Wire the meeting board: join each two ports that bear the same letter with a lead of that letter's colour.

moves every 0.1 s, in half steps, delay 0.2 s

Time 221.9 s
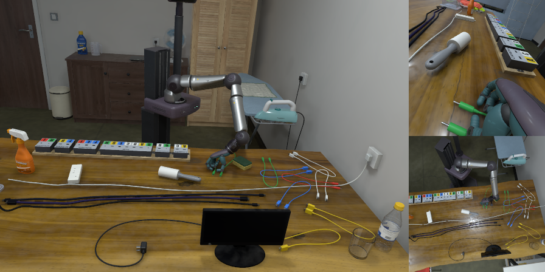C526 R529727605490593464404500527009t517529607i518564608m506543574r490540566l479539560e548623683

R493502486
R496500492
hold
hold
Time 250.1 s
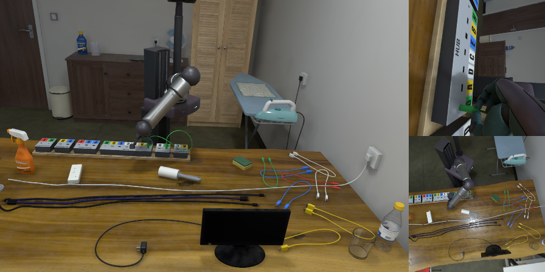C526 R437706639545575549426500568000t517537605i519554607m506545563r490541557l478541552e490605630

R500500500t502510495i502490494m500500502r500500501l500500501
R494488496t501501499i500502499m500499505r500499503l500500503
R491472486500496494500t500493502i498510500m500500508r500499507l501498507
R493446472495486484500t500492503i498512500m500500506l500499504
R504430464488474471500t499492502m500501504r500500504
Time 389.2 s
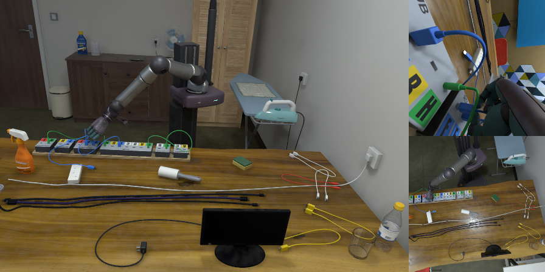C526 R357705633433574497504500400001t518534607i518557609m506543574r490540566l479539559e448600658

Rt501510495i502490494m500500497r500500497l500500497
R502500502t501512494i502488493
R504504504t501511495m500500497r500500497l501500497
R504508506m500500497r500500497l501501498
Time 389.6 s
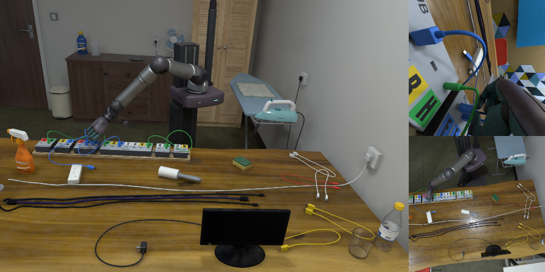C526 R357705633433574497504500400000t518535606i519555608m506543572r490540564l479539558e448600658

R504512506m500500497l501501498
R502516506t502511494m500500497r500500497l500500498
R502520508i499487492m500500497l500500498
R500522508
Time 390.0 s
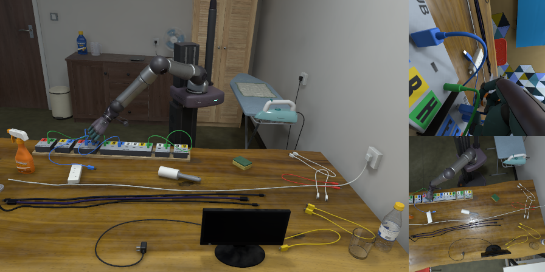C526 R358705633433574497504500400000t516535606i522556609m506543569r490540561l479540555e448600658

R501522510m501500497r500501497l500501498
R502520506
hold
Rm500501498r499501499l500501499
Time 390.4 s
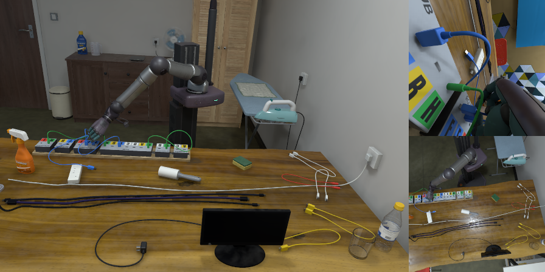C526 R358706634433574497504500400000t513536605i518556609m507543565r490541558l479541552e447601658

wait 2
R506520504t506514494i503484490m500501500r500501499
R510520501t507514493i504483489
R510522501r500501499
Rt506515493
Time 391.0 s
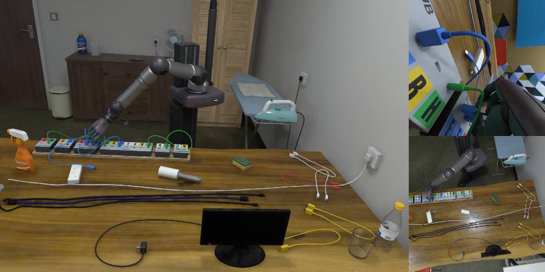C526 R358706633433574497504500400000t513536605i519556609m507545563r490542556l478542551e448601657

hold
hold
R504522504502496498500
R506522506502492498500
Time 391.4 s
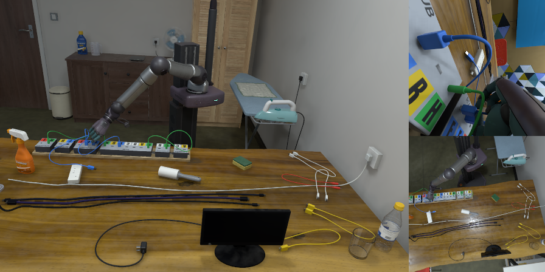C526 R358706633433574497504500400000t512536604i518556609m507545563r490543556l478542551e448601657

R506526506
R504528506502496500500
hold
hold
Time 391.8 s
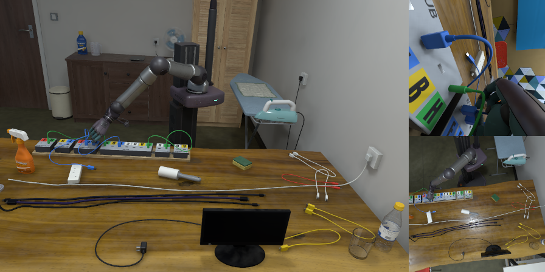C526 R359707633433574495508500400000t512536604i518556609m507545563r490543556l478542551e447602658

hold
R502510502t506512495i503485490r500500501
R504498502t505503499i501496495m500499504r500499502l501499503
R516478503t504492502i499509498m500498508r500498505l501498507
R534456504t503489502i498514498m499499507r500498508l500498505
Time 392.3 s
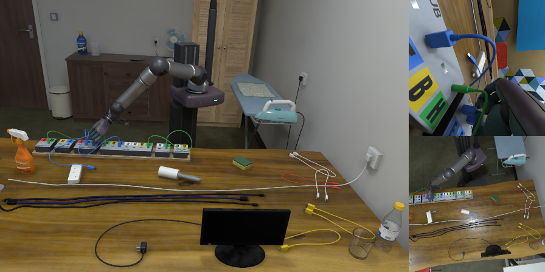C526 R359707633433574495508500400000t513536605i519556609m507545564r490542557l478541552e447602658

R552428505t502487503i498515500m499500503r500499507
R560416507t501493501i499507500m500500505l500500502
R546436506m500500504r500500502
Rt500500499
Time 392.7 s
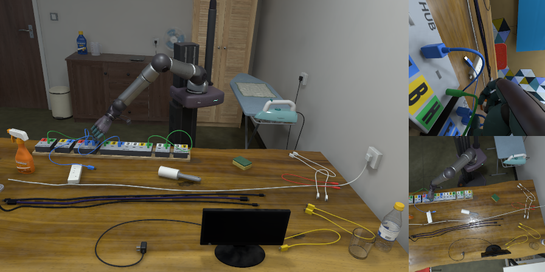C526 R365699634433574495508501400017t517525607i517570607m506544570r490540565l478539557e454591658

Rl500500501
hold
hold
Ri500500501l501500501
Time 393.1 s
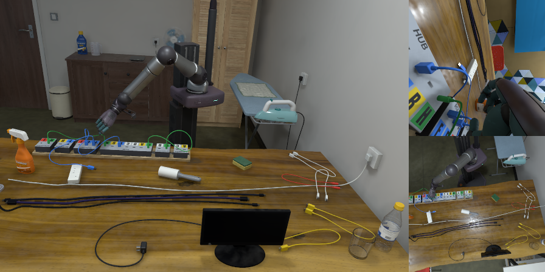C526 R369693634433574495508501400018t517524606i517570607m506543574r490540566l478540559e457587658

R502498502t500498504i499503506
Rt501489513i498514515
Rt501476517i498527516
Rt499470513i500530509
Rt500475504
Rt498486499
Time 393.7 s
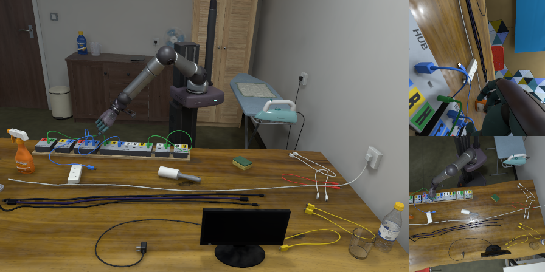C526 R369693634433574495508501400045t518507622i514592625m506543574r490540566l479540559e457587658

hold
hold
Rt499499500
hold
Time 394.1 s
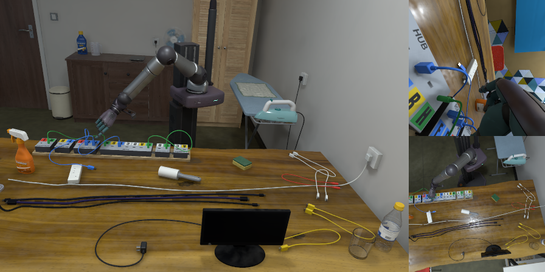C526 R369693634433574495508501400072t515487623i516605624m506543574r490540566l479540559e457587658

hold
R502484500t500511502i500495502
R504468500500500496500t500512502i499489502
R514446499495496488500t500513501i500489501
R530440496493492476500t500510500i500488500
R557460489490488460500t500509499i500490499
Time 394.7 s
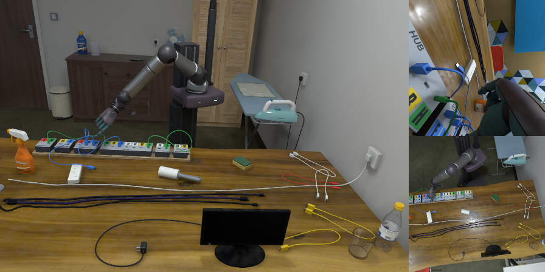C526 R371687634436577493510499400053t515501625i515594626m506543574r490540566l479540560e458583660

R585492481491486444500t500510500i500489500
R609520474495486436500t500512500i500488500
R621530469498488434500t500512500i500487500
R628532465503488436500t500510500i500488500
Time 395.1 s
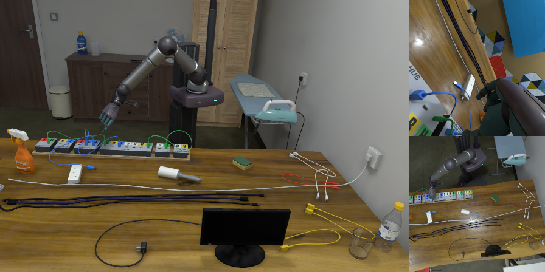C526 R387687630465592485516490402033t515513625i515579625m506543574r490540566l479540560e456576667

R630532465507490440500t500509500i500495500
R630534463513490441500t500507500i500495500
R626536463519492443500t500503500
R606532468519494449500
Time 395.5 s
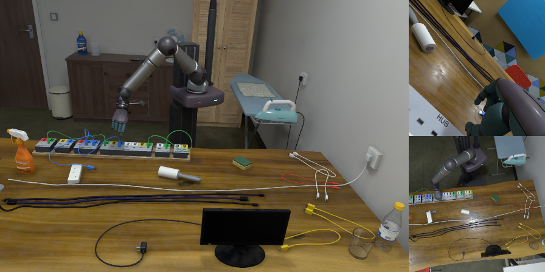C526 R408692624497599487518488402019t515523625i515572625m506543574r490540566l479540560e457578665

R583526476518496459500t500507498i500492498m500500499r500500499l500500499
R549516487511498475500t500504499i500496499m500500499r500501500l500499500
R524506495t501509498i501491498m500500498r500500498l500500498
R506500500502500498500t500497501i500504501m500500501r500500501l500500501
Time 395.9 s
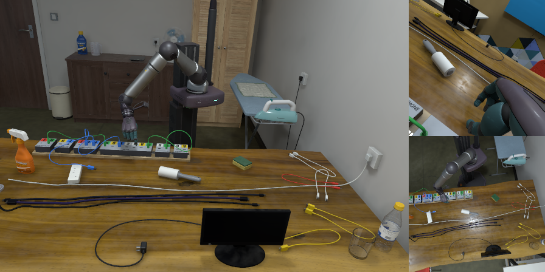C526 R425697619523597498518494402011t515528623i516565624m506543573r490540565l479539559e459582660

Ri499504501
Rr500500501
hold
B499494500
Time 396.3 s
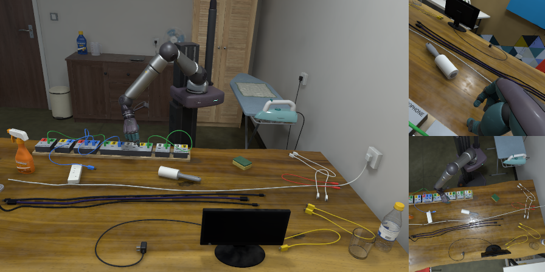C526 R425698619524597499518495402014t515526624i515568625m506543574r490540566l479539560e459583659

B497484500
B495472500
B493461500
B491451500
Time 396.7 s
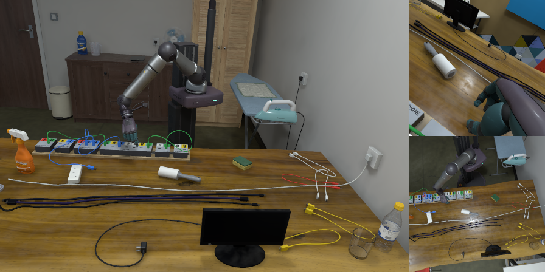C526 R420697617524597499518495402015t515526624i515568625m506543574r490540566l479539560e454583657

B490444500
B489439499
B488435499
B487433500
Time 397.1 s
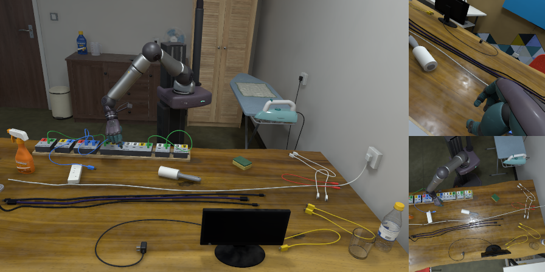C526 R398698609524597499518495402015t515526624i515568625m506543574r490540566l479539560e432583649

B487434500
B488437500
B489442499
B490448500
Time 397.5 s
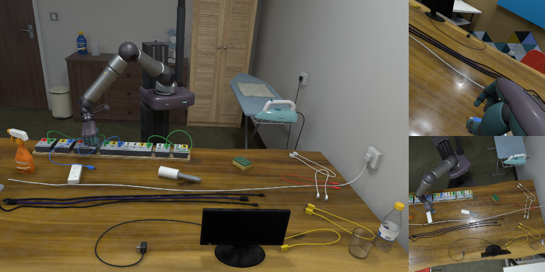C526 R368698598524597499518495402015t515525624i515568625m506543574r490540566l479539560e405583639

B492457500
B494466500
B496477499
B498489500
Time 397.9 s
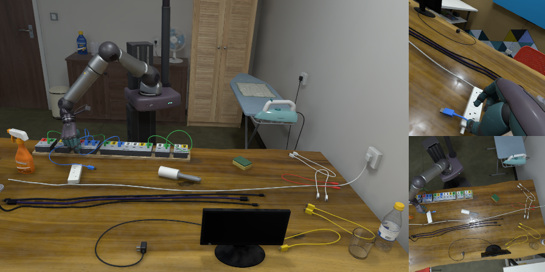C526 R353698592524597499518495402015t515525624i515568625m506543574r490540566l479539560e387582632

hold
hold
hold
hold
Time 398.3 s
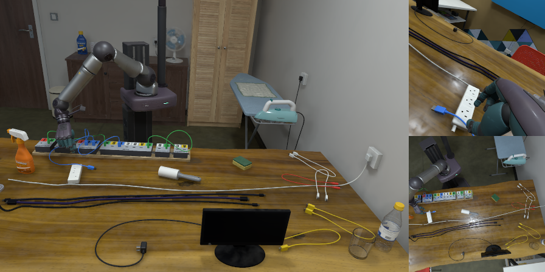C526 R351697591524597499518495402015t515525624i515568625m506543574r490540566l479539560e385582631

hold
hold
hold
R522516497507498490500
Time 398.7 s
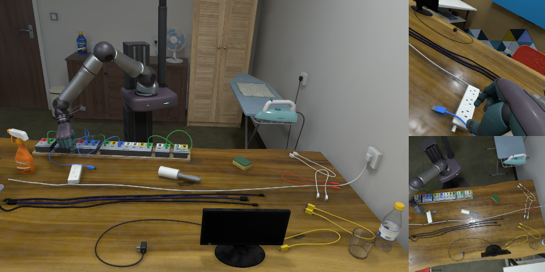C526 R350698591524597499518495402015t515525624i515568625m506543574r490540566l479539560e385583631

R540536492513498481500
R542552490513496481500
R528550495507498488500
R514534499
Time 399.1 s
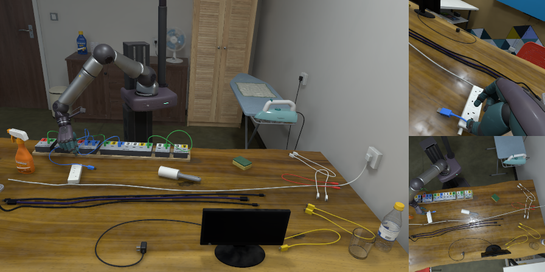C526 R355703590532595505519499402015t515526624i515568625m506543574r490540566l479539560e384587628

R506516502502500498500
hold
hold
hold
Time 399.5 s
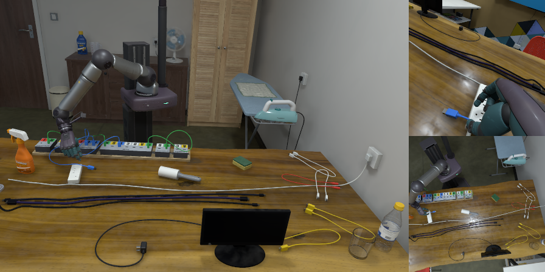C526 R357707590534594507520500402015t515525624i515568625m506543574r490540566l479539560e383591627

hold
hold
R500498504
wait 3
R534516508
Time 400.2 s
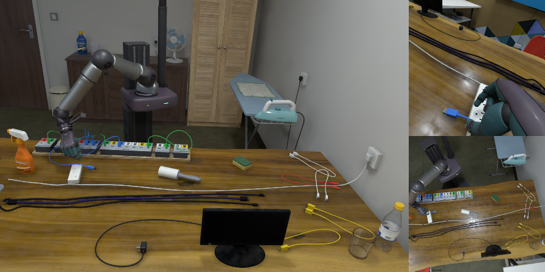C526 R357707590534594507520500402015t515525624i515568625m506543574r490540566l479539560e383591627

R563534513498502500500
R565554513
R541562510498504502500
R516558505500504502500
R506544502
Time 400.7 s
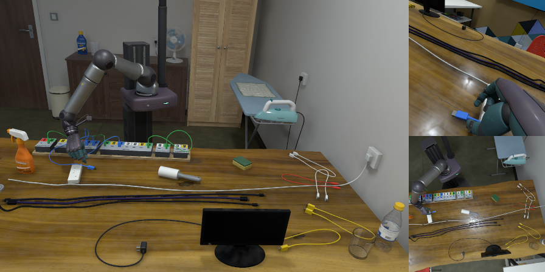C526 R366715591534594506518500402015t515525624i515568625m506543574r490540566l479539560e385593625

R502524502
R502510502
hold
hold
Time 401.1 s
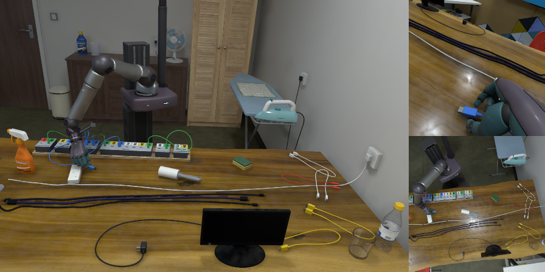C526 R367721592533594506517500402015t515525624i515568625m506543574r490540566l479539560e384597624

Rt500506500i500496500
hold
Ri500496500
Rt500505500i500496500
Rt500504500i500496500
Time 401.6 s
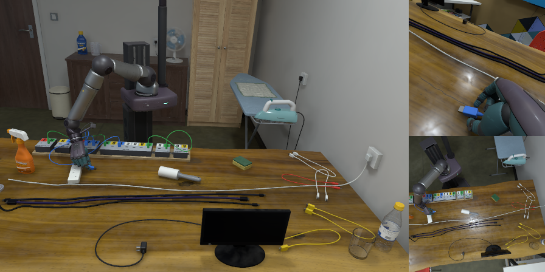C526 R367721591533594506517500401008t515531624i515564625m506543574r490540566l479539560e384598624

Rt500504500i501495500
Rt500501500i500499500
Rt500507498i501493498m500500499r500500499l500500499
Rt501514495i502487495m500500497r500500497l500500497
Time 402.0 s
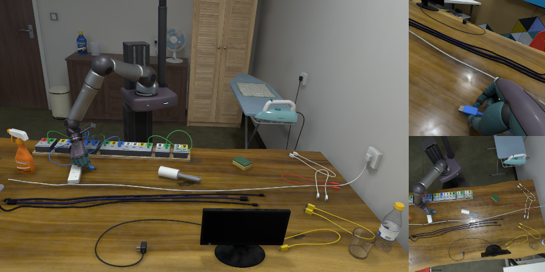C526 R367721591533594506517500401004t515533625i516562626m506543574r490540566l479539560e384597624

Rt502519493i503482493l501500497
Rm500500497r500500497
Rm500500497r500500497l501501498
Rm500500497l501500498
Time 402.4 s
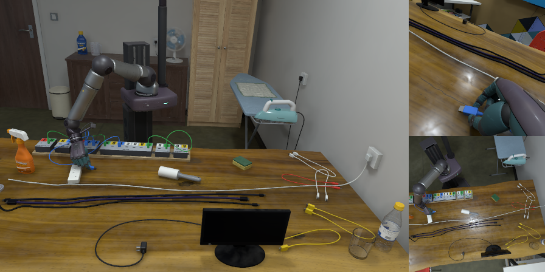C526 R367721591533594506517500401002t515535624i516560625m506544571r490540563l479539557e384598624

Rm500500497r500500497l500500498
Rm500500497r500500497l500500498
hold
R500496502t502522492i504479492m500500497r500501498l500501498
R500486502t504532485i506469485m500500497l500501498
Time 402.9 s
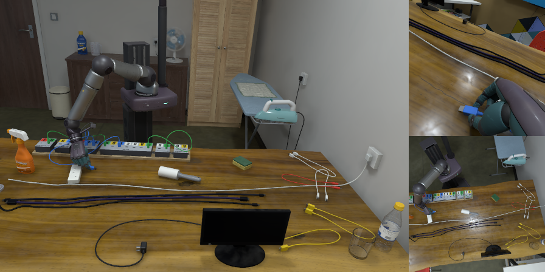C526 R367721591533594506517500401002t515535624i516560625m506544567r490540559l479540554e384597624

R500470504498498500500t504534483i506467483r500501498
R498436506494494504500t505534483i505466482m500501498l500501498
R495404510490488507500r499501499
R487370517485480513500
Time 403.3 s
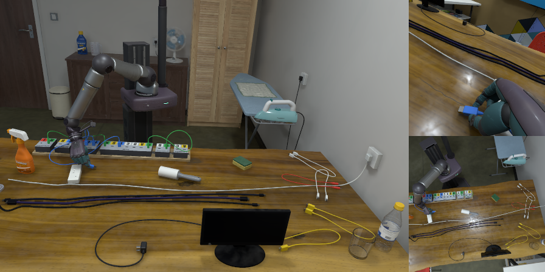C526 R367717592533594505518499402001t515536624i516560625m506544564r491541557l478541552e385594625

R479356527477470519500e521396557
R468366542469458526500m500500499r500502499
R455392556464450530500
R444426567460446530500
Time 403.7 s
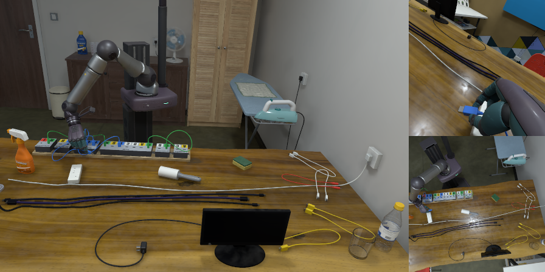C526 R362691596520598495539488409001t515536624i516560625m506545563r490543556l478542551e389576634

R436450574458446532500
R432472578458444532500
R430484578458444534500
R428496580460444532500
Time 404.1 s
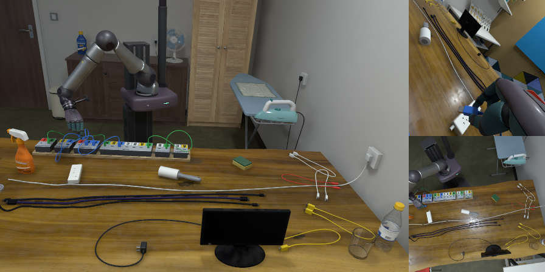C526 R352683607506597477566479428001t515536624i516560625m507545562r490543556l478542551e383571642

R426502580458444532500
R428508580458444532500
R428510578458444534500
R432518574458446534500
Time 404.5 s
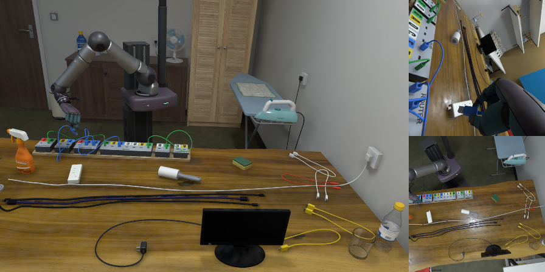C526 R338682620499589454590480461001t515536624i516560625m507545562r490543556l478542551e370576649

R436530568460448534500t506534483e428552546
R449562555465454528500
R464588540473464521500
R483586521485478513500
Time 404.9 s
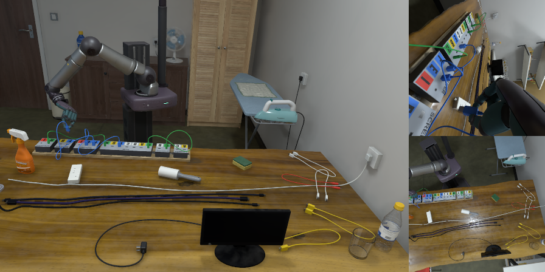C526 R327687631501574433600494495001t515536624i516560625m507545562r490543556l478542551e358585656

R492562508
R500532502498498504500
hold
hold
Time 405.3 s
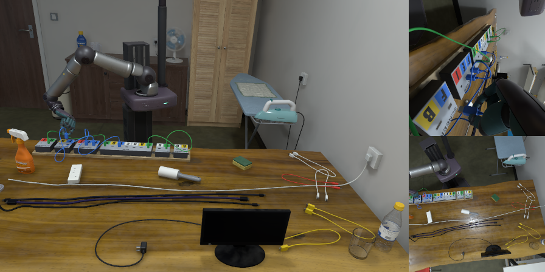C526 R324699634504570428600499505001t515536624i516560625m507545562r490543556l478542551e352595657

hold
hold
hold
Rt507534483
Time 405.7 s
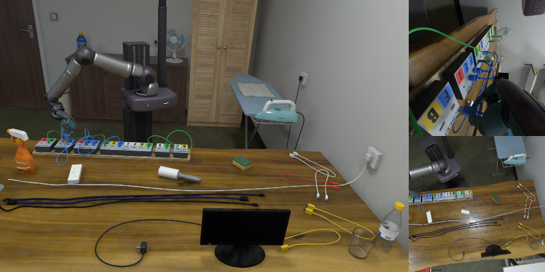C526 R324700634503570428600500505001t515536624i516560625m507545562r490543556l478542551e352595657

R502498498
hold
hold
hold
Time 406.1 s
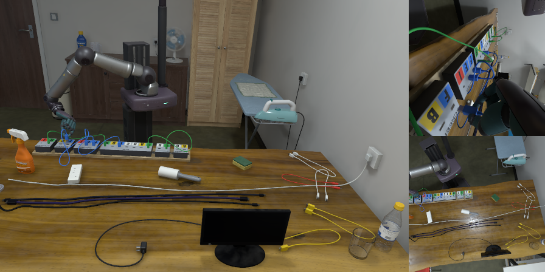C526 R324700634503570428600500504002t517536624i516560625m507545562r490543556l478542551e352595657

hold
hold
R504506502498496506500
R504512502499492510500
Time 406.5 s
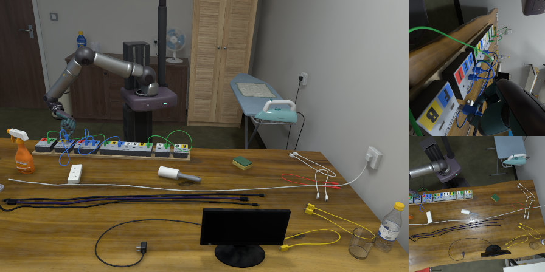C526 R324700633503570428600500504002t518536624i516560625m507545562r490543556l478542551e352595657

R504518502499492510500
R504518500
R504516500
R502512500500500502500t503534483
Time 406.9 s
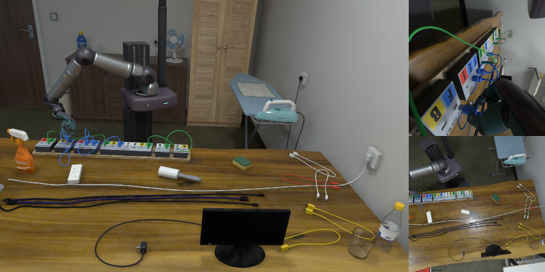C526 R324702634503569428600505508002t518536624i516560625m507545562r490543556l478542551e352596656

R502510500
R500508500
R500510500
R500510500
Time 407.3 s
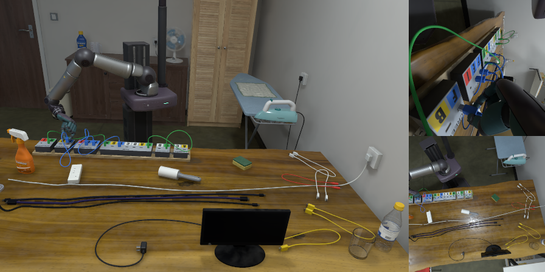C526 R325704634502569428599505508002t517536624i516560625m507545562r490543556l478542551e351597656

hold
hold
hold
R502502500500498500500
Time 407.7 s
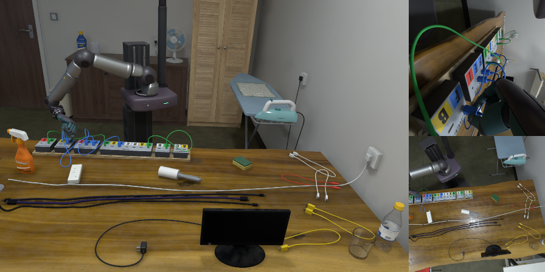C526 R324706633502569428600505508002t517536624i516560625m507545562r490543556l478542551e351598656

R500504500
R500508502
R500510502
R500512502
R500514500
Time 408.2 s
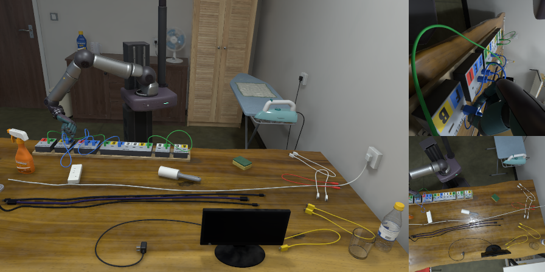C526 R324706633503569428599505509002t517536624i516560625m507545562r490543556l478542551e351599656

R500516500
R500516500
R500512500
hold
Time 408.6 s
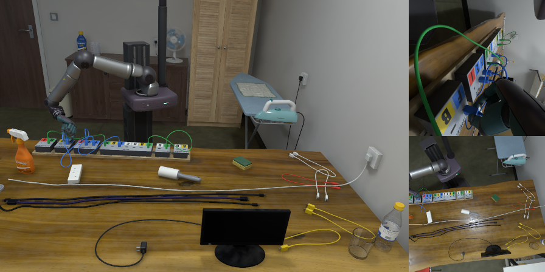C526 R324707634503569428599505509001t516536624i516560625m507545562r490543556l478542551e350601656

hold
R502504500t502518493i503482493
R502496504t501500500i500499500
R503480516t500498500i500502500
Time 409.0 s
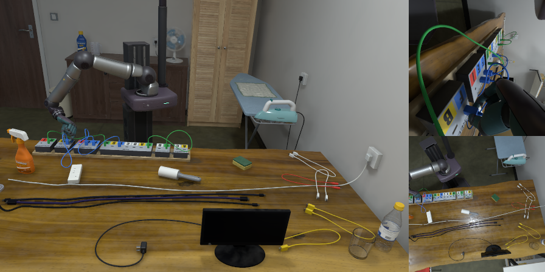C526 R324707634503569428599505509002t516535624i516560625m507545562r490543556l478542551e350601656

R502458534t500496500i500504500
R499432556t500489500i500510500m500500502r500499502l500499501
R500420566t499489500m500497504r500500504l501498505
R499440550t499493500i499505500m500499509r500499504l500499504
